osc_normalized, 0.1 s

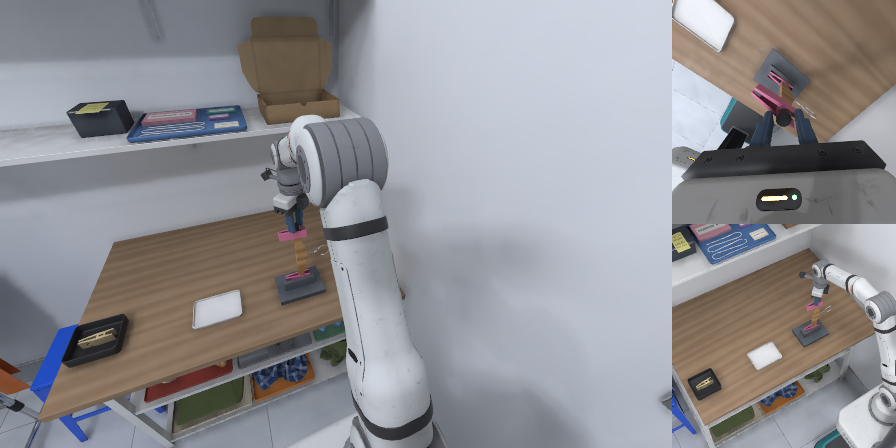R 631 -12 278, 0 0 -100, 65 -76 0, 31. Base. Camera 4 117 768, 73 -30 -61, -38 -92 0

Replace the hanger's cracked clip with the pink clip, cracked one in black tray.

[0.003, 0.000, -0.001, -0.001, -0.003, 0.333, 0.44, 0.000, 0.000, 0.000]
